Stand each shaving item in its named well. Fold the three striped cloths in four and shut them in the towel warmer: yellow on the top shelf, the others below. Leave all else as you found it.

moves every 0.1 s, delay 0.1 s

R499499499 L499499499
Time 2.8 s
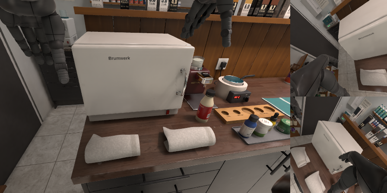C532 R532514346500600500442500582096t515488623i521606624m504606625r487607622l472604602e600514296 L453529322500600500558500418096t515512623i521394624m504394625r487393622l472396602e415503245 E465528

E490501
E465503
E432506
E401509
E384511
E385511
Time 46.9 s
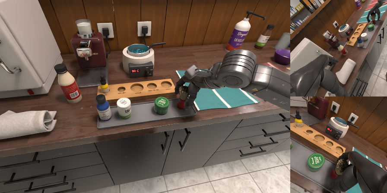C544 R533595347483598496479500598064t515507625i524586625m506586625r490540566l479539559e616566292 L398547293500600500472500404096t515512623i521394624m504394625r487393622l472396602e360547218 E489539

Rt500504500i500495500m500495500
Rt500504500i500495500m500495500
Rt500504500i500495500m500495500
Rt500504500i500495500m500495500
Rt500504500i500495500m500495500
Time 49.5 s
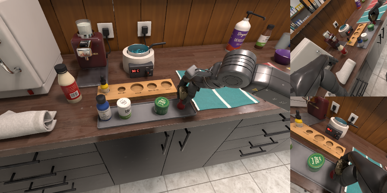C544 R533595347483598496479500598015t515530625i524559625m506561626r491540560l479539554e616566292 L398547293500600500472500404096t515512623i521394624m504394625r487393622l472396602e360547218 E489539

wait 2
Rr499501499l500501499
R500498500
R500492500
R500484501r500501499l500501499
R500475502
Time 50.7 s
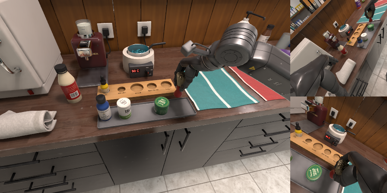C544 R528582353482598496479501598015t515530625i524559625m506561626r490542556l478542551e610564300 L398547293500600500472500404096t515512623i521394624m504394625r487393622l472396602e360547218 E489539

R469497528
R469497527
R469496525t501512496i499495498m500493497r500501500
R467497522t501514496i499494498
R464499513m499492497
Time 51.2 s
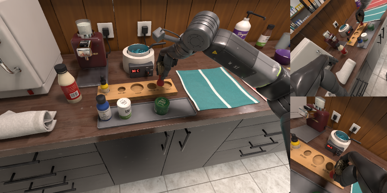C544 R511580367483598495478501598015t515530624i524559625m507561626r490543556l478542551e593564313 L398547293500600500472500404096t515512623i521394624m504394625r487393622l472396602e360547218 E489539

R461500504
R459500499
R458500498t501510498i499496499m500494498
R459501497
R459501498
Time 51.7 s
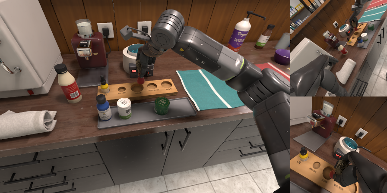C544 R491581369483598496479501598015t515530625i524559625m506560626r490543556l478542551e576562321 L398547293500600500472500404096t515512623i521394624m504394625r487393622l472396602e360547218 E489539

R460501498
R462503498501500501500
R472509498
R484515498
R494516499
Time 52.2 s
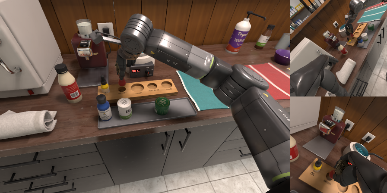C544 R473584368482598496478500598015t515530625i523559625m506560626r490543556l478542551e560561325 L398548293500600500472500404096t515512623i521394624m504394625r487393622l472396602e360547218 E489539

R500513499
hold
R501502499
hold
R501499499
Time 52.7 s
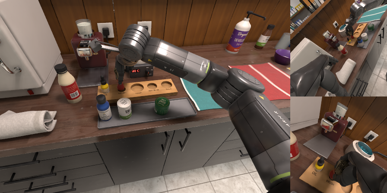C544 R471589368482598496479500598015t515530625i523559625m506560626r490543556l478542551e559564325 L398547293500600500472500404096t515512623i521394624m504394625r487393622l472396602e360547218 E489539

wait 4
R502498499
R503498499t500510497
hold
hold
R501499499
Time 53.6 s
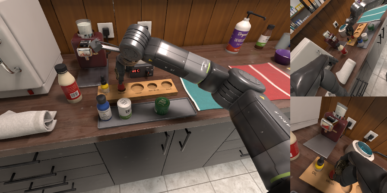C544 R472589368482598496479500598015t515530625i523559625m506560626r490543556l478542551e560564325 L398547293500600500472500404096t515512623i521394624m504394625r487393622l472396602e360547218 E489539

hold
R501500499
R502501499500501499500
R502503500
R502503500
R501504500
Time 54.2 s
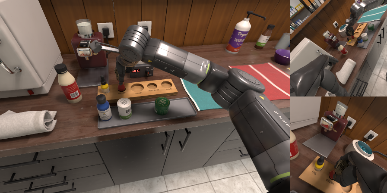C544 R472589368483598496479500598015t515530625i523559625m506560626r490543556l478542551e559564325 L398547293500600500472500404096t515512623i521394624m504394625r487393622l472396602e360547218 E489539

R501503499
R501504499
R502504499
R502504499
R501503499
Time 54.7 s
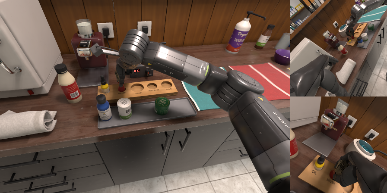C544 R472592368483598496479500598015t515530625i523559625m506560626r490543556l478542551e560566324 L398547293500600500472500404096t515512623i521394624m504394625r487393622l472396602e360547218 E489539

R501503499
R501504499
R501503499
R501498499
R502498500t500512497m500494497
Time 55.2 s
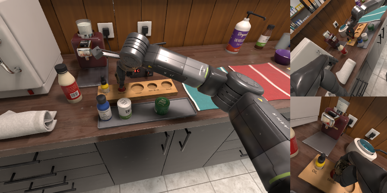C544 R472594368483598497479500598015t515530625i523559625m506560626r490543556l478542551e560567325 L398547293500600500472500404096t515512623i521394624m504394625r487393622l472396602e360547218 E489539

hold
hold
hold
hold
Rt500508498i500497499m500495498
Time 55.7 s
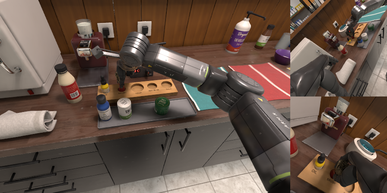C544 R472594368483598496479500598015t515530625i523559625m506561625r490543556l478542551e560566324 L398547293500600500472500404096t515512623i521394624m504394625r487393622l472396602e360547218 E489539

Rt500502500i500499500m500499500
Rt500499500i500501500m500501500
Rt500499500i500502500m500501500
Rt500498500i500502500m500502500
Rt500498500i500503500m500503500
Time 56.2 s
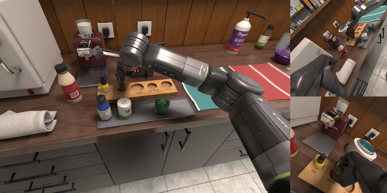C544 R472594368483598496479500598018t515528625i524560625m506562626r490543556l478542551e560566324 L398547293500600500472500404096t515512623i521394624m504394625r487393622l472396602e360547218 E489539

Rt500495500i500508500m500507500r500499502l500499501
Rt500490500i500513500m500511500l500498504
Rt500486500i500516500m500515500r500498506l501497504
Rt500484500i500517500m500516500r500499504l501499505
Rt500483500i500517500m500517500
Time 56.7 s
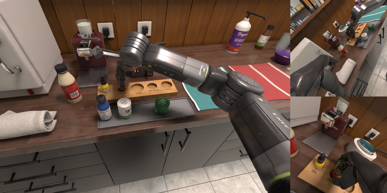C544 R472594368483598496479500598041t515518625i524574626m506574626r490541559l478540554e560566324 L398547293500600500472500404096t515512623i521394624m504394625r487393622l472396602e360547218 E489539

Rt501489499i500512499m500512499r500500502l500500503
Ri500507499
Ri500502500r500500502l500500502
Rr500500502
Rr500500502
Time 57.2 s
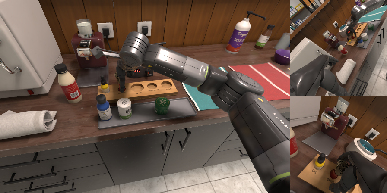C544 R472594368483598496479500598075t515502624i524592625m507592625r490541564l478539559e560566324 L398547293500600500472500404096t515512623i521394624m504394625r487393622l472396602e360547218 E489539

R501497499
R501491499r500499501
R501483499
R501474499
R502468499
R502462499500500501500
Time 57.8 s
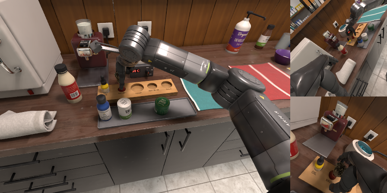C544 R472588368483598496479500598075t515502624i524591625m507592625r490540566l478539559e559563325 L398547293500600500472500404096t515512623i521394624m504394625r487393622l472396602e360547218 E489539

R505462498500500500500
R515472491500500498500
R526485484501500496500
R534496480501500495500
R536500479501500495500
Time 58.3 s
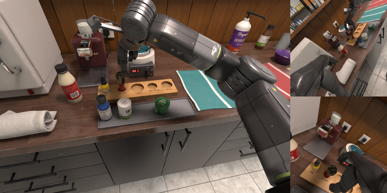C544 R478574365485599497480500598075t515502624i524591625m507592625r490540566l478539559e562555325 L398548293500600500472500404096t515512623i521394624m504394625r487393622l472396602e360547218 E489539

R536501479501500495500
R535502478501500494500
R535501478500500494500e526501492
R535502479500500494500e524503492
R534506479500500495500
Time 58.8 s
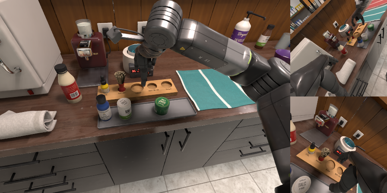C544 R495575355494600499480500598075t515502624i524591625m507592625r490540566l478539559e577555321 L398547293500600500472500404096t515512623i521394624m504394625r487393622l472396602e360547218 E489539

R532511479500500496500
R528517480
R524525481
R518531485500499500500
R512534490
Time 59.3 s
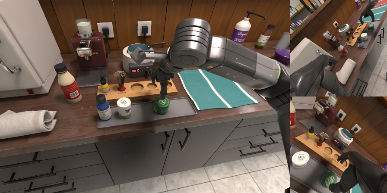C544 R510582345500600500480500598075t515502624i524591625m507592625r490540566l478539559e590559315 L398547293500600500472500404096t515512623i521394624m504394625r487393622l472396602e360547218 E489539

R506532496
R502527499
R500520500
R501514499
hold
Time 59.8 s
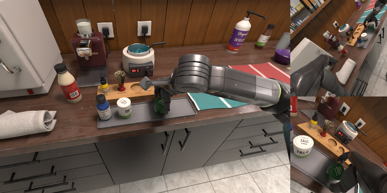C544 R513596342500600500479500598075t515502624i524591625m507592625r490540566l478539559e596567311 L398547293500600500472500404096t515512623i521394624m504394625r487393622l472396602e360547218 E489539

R501501500
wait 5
R501500500
hold
hold
hold
Rt500505500i500497500m500496500
Rt500507500i500495500m500495500
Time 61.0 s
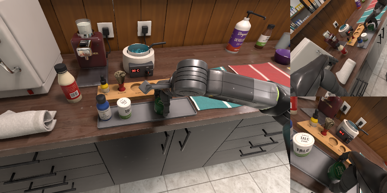C544 R513598342500600500479500598075t515502624i524591625m507592625r490540566l478539559e596568311 L398547293500600500472500404096t515512623i521394624m504394625r487393622l472396602e360547218 E489539

Ri500495500m500495500
Rt499506500i500495500m500495500
Rt499505500i500495500m500495500
Rt500505500i500495500m500495500
Rt500504500i500495500m500495500
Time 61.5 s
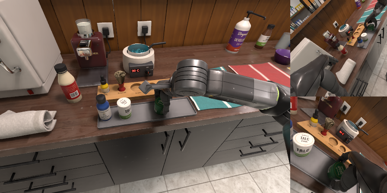C544 R513598342500600500479500598057t515511624i524583625m506583625r490540566l478539559e596568311 L398547293500600500472500404096t515512623i521394624m504394625r487393622l472396602e360547218 E489539

Rt500504500i500495500m500495500
Rt500504500i500495500m500499500
Rt500501500i500499500
Rt501508500i499498500m500497500r500501499l501500499
Rt501514499i499495500m500493499r500500497l501500497
Rt501516498i499492499m500492499
Rm500493498r500500497
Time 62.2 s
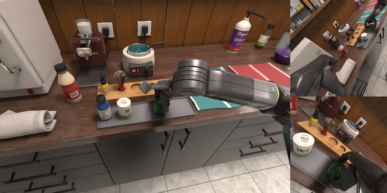C544 R513598342500600500479500598050t515515624i524579626m506580625r490540565l479540558e596568311 L398547293500600500472500404096t515512623i521394624m504394625r487393622l472396602e360547218 E489539

Rt501516497i499490498m500491498r500500497l500500498
Rl500500498
Rr500500497l500500498
Ri500492499r500500497l500501498
hold
Rr499501498l500501498
R500495500
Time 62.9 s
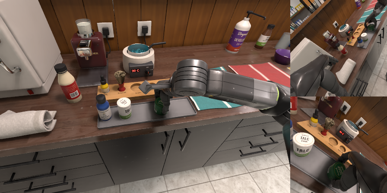C544 R513598342500600500479500598049t515515624i524578625m507579625r491540558l479540553e596568311 L398547293500600500472500404096t515512623i521394624m504394625r487393622l472396602e360547218 E489539

R500489500
R500481501i499492499r500501499l500501499
R501475502
R496474507
R489480514r500502499
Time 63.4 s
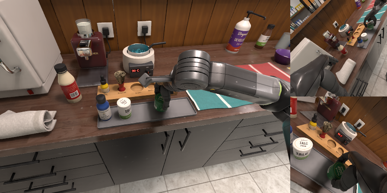C544 R513592343500600500479500598049t515515624i524578625m507579625r490541557l478542551e595565312 L398547293500600500472500404096t515512623i521394624m504394625r487393622l472396602e360547218 E489539

R482488521
R479495525500501499500
R477498526
R477499526
R477499526
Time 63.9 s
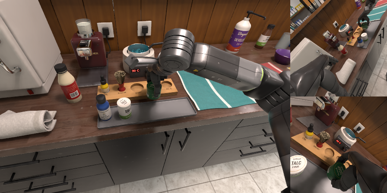C544 R504587353501600499480501598049t515515624i524578625m507579625r490543556l478542551e584562318 L398547293500600500472500404096t515512623i521394624m504394625r487393622l472396602e360547218 E489539

R478499526
R478499527
R479499526
R482503521
R488509514
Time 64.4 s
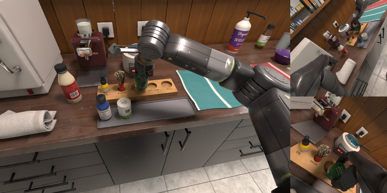C544 R492587367501600499480501598049t515515624i524578625m507579625r490543556l478542551e571560323 L398547293500600500472500404096t515512623i521394624m504394625r487393622l472396602e360547218 E489539

R495513507501500501500
R499512502
R501508500
hold
hold
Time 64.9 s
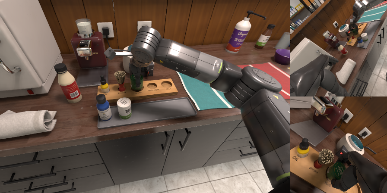C544 R488592371500600500480500598049t515515624i524578625m507579625r490543556l478542551e567563323 L398547293500600500472500404096t515512623i521394624m504394625r487393622l472396602e360547218 E489539

hold
hold
hold
R502498499
hold
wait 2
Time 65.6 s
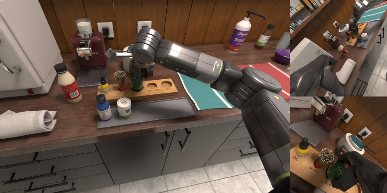C544 R489593371500600500480500598049t515515624i524578625m507579625r490543556l478542551e568563323 L398547293500600500472500404096t515512623i521394624m504394625r487393622l472396602e360547218 E489539

R501499498
R502501498500499500500
R502503499
R502504499
R501503499
R501503499
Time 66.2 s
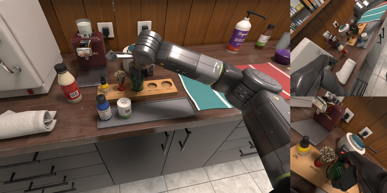C544 R489594371500600500479500598049t515515624i524578625m507579625r490543556l478542551e568563323 L398547293500600500472500404096t515512623i521394624m504394625r487393622l472396602e360547218 E489539

R501503499
R501504499
R501504499
R502504500
R502503500
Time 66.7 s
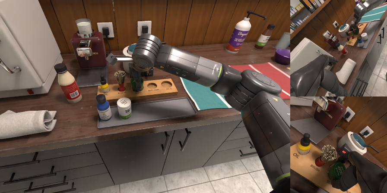C544 R489597371500600500479500598049t515515624i524578625m507579625r490543556l478542551e568565323 L398547293500600500472500404096t515512623i521394624m504394625r487393622l472396602e360547218 E489539

R501503499
R501502499t502517497
R501499499
hold
hold
hold
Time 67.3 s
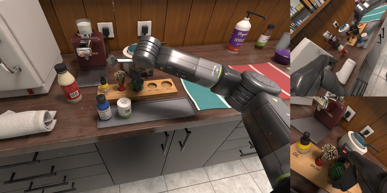C544 R489598371500600500479500598049t515515624i524578625m507579625r490543556l478542551e569565323 L398547293500600500472500404096t515512623i521394624m504394625r487393622l472396602e360547218 E489539

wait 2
Rt501516498m499493498
Rt501508500i499496500m500496500
Rt500499500i500501500m501500500
Rm500501500
Rt500499500i500502500m500502500
Rt500498500i500502500m500502500
Rt500497500i500503500m500503500
Rt500493500i500507500m500507500r500499502l500500502
Rt500495500m500506500r500498506l501498505
Rr500499504l500499503
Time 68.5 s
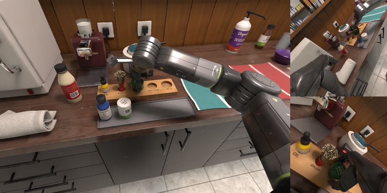C544 R489598371500600500479500598059t515509624i524584625m507584625r490543556l478542552e569565323 L398547293500600500472500404096t515512623i521394624m504394625r487393622l472396602e360547218 E489539

Rr500499502l501498505
R501494499r500498504
R501487499
R501477499l500500502
R501470499r500500502
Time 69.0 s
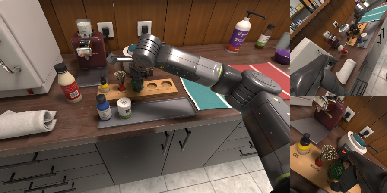C544 R489595371500600500479500598066t515506624i524588625m507588625r490539564l479539558e568564323 L398547293500600500472500404096t515512623i521394624m504394625r487393622l472396602e360547218 E489539

R501464497500500501500
R501462494r500501501
R499464485
R497468474
R492476467
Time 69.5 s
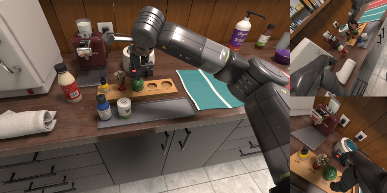C544 R488579368499600500479500598066t515506624i524588625m507588625r490540566l479539559e567555324 L398547293500600500472500404096t515512623i521394624m504394625r487393622l472396602e360547218 E489539

R488481465500500501500
R481488466
R476494468499500502500
R472497470499500502500
R472498471499500503500e478488501
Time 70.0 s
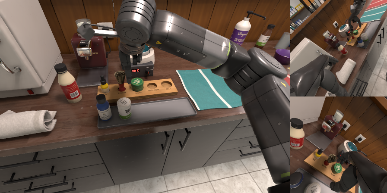C544 R480571352498600500479499598066t515506624i524588625m507588625r490540566l479539559e561550325 L398547293500600500472500404096t515512623i521394624m504394625r487393622l472396602e360547218 E489539

R472498470499500503500e477486500
R472498469499500503500e476481498
R474503471499500503500e477486498
R478511476e483493499
R486524484e491499500
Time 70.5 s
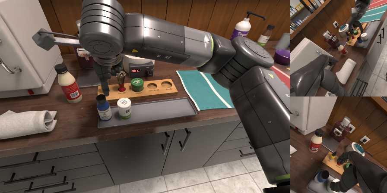C544 R465571337493600499479500598066t515506624i524588625m507588625r490540566l479539559e550544325 L398547294500600500472500404096t515512623i521394624m504394625r487393622l472396602e360547218 E489539

R494532493500500501500e499505501
R500535498
R502532500
R501525500
R500517499
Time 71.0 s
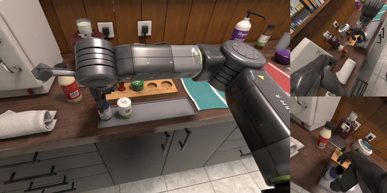C544 R462586333492600498479500598066t515506624i524588625m507588625r490540566l479539559e548547325 L398547293500600500472500404096t515512623i521394624m504394625r487393622l472396602e360547218 E489539

R501509499
R501503499
hold
hold
Rt500502500i500499500m500499500
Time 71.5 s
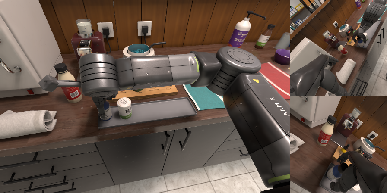C544 R461591333492600498479500598066t515506624i524588625m507588625r490540566l479539559e548550325 L398547293500600500472500404096t515512623i521394624m504394625r487393622l472396602e360547218 E489539

Rt500506500i500495500m500495500
hold
Rt500505500i500495500m500495500
Rt500504500i500495500m500495500
Rt500504500i500495500m500495500
Rt500504500i500495500m500495500
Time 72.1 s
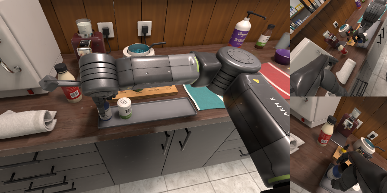C544 R461591333492600498479500598051t515514624i524580625m507580625r490540566l479539559e548550325 L398547293500600500472500404096t515512623i521394624m504394625r487393622l472396602e360547218 E489539

Rt500504500i500495500m500495500
Rt500504500i500495500m500495500
Rt500504500i500495500m500495500
Rt500504500i500495500m500495500
Rt500504500i500495500m500495500
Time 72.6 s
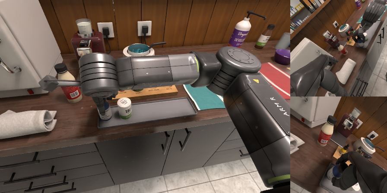C544 R461591333492600498479500598038t515519624i524572625m507573625r490540566l479539559e548550325 L398547293500600500472500404096t515512623i521394624m504394625r487393622l472396602e360547218 E489539

Rt500499500i500495500m500500499
Rt500504499i499498499m500498499
Rt500511498i499497499m500495498r500500498l500500498
Rt501517497i499495499m499493498r500500497l501500497
Rt501513498i500495499m499494499
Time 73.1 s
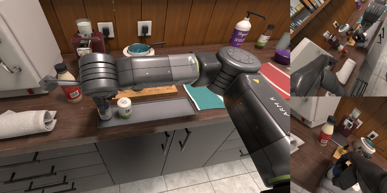C544 R461591333492600498479500598035t515520624i524570625m507571625r490540565l479539558e548550325 L398547293500600500472500404096t515512623i521394624m504394625r487393622l472396602e360547218 E489539

Ri499494499m500493499r500500497l501501497
Rm500493498r500500497
Rt501512498l500500498
Rt501513498m500493498r500500497l500500498
Rl500500498
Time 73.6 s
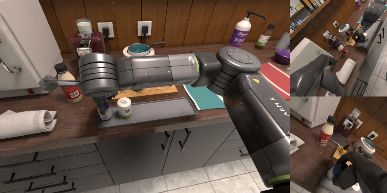C544 R461591333492600499479500598035t515521624i523570625m506571625r491540560l479540554e548550325 L398547293500600500472500404096t515512623i521394624m504394625r487393622l472396602e360547218 E489539

Rt501514497r500501497l500501498
Ri500494499m500493498l500501498
R501498500t501515497m500492498
R501491500i499493498r499501499l500501499
R501483500
R502473499t501516496i499492498m499491497r499502499
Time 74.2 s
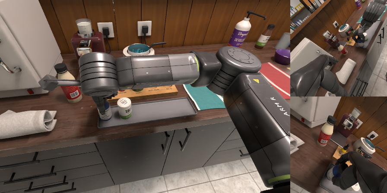C544 R461590333492600498479500598034t515521624i524570625m507571625r490541557l478541551e548549325 L398547293500600500472500404096t515512623i521394624m504394625r487393622l472396602e360547218 E489539

R502467499
R502461499t501517496
R504461501
R513469508
R523480515
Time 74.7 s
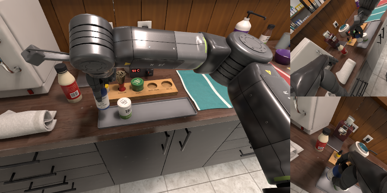C544 R462574333492600498479500598034t515521624i524569625m506571625r490543556l478542551e548541324 L398547293500600500472500404096t515512623i521394624m504394625r487393622l472396602e360547218 E489539

R532490520
R535496521
R536499522
R536499522
R535499522
